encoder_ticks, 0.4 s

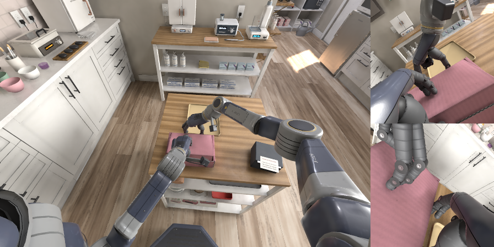R joints 10 70 -98 37 -58 52 106, 591 -6 860, 0 0 -100, 11 99 0, 61, tips 15 9 125, 24 85 126, 6 84 125, -10 41 66, -21 39 59. L joints -51 0 18 105 -23 -58 39, 462 16 900, 24 -15 -96, -97 1 -24, 52, tips 15 -12 124, 23 -76 126, 7 -82 125, -10 -41 60, -22 -40 54. Torso joints 654. Base. Head 4 50. Camera 110 5 1511, 64 4 -77, 7 -100 0
2158,2842,930,2466,1388,2635,3258,61,15,9,125,24,85,126,6,84,125,-10,41,66,-21,39,59,1463,2049,2251,3239,1792,1390,2488,52,15,-12,124,23,-76,126,7,-82,125,-10,-41,60,-22,-40,54,654,0,0,2048,2093,2616

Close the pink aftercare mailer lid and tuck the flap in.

2159,2842,930,2468,1389,2637,3256,60,15,9,125,25,85,126,6,85,125,-10,41,66,-20,39,59,1456,2060,2240,3240,1798,1301,2476,35,15,-23,123,23,-73,125,7,-72,125,-10,-42,57,-21,-41,53,654,0,0,2048,2092,2617
